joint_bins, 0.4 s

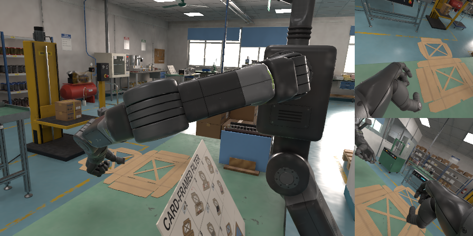R joints 52 64 -74 124 18 -31 64, 454 -148 206, 33 32 -89, 81 39 44, 13, tips 17 27 106, 17 67 107, 6 43 74, -10 40 66, -22 39 60. L joints 75 57 -99 84 120 -35 28, 502 221 142, -26 -72 -64, -93 0 37, 28, tips 16 -17 107, 16 -77 107, 6 -43 75, -10 -40 66, -22 -39 59. Torso joints 387. Base. Camera -7 856 502, 40 -89 -23, -91 -41 4

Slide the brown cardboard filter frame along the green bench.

152 80 93 80 176 122 86 37 128 128 128 128 128 128 128 128 128 128 128 129 128 128 128 136 96 100 101 116 144 192 75 128 128 128 128 128 128 128 128 128 128 128 128 128 128 128 128 128 128 128
